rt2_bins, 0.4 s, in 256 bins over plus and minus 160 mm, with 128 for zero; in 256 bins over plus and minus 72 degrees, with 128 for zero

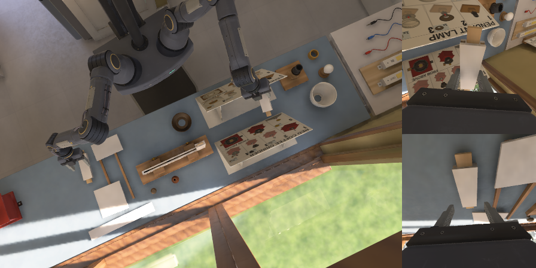R 324 -615 70, 48 -13 -87, 26 96 0, 72. L 582 299 363, 36 36 -86, 33 81 48, 39. Base. Camera 704 -101 1520, -12 7 -99, 56 83 0

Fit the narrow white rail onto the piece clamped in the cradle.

0 133 126 112 128 128 128 89 128 128 128 128 128 128 186 128 128 128
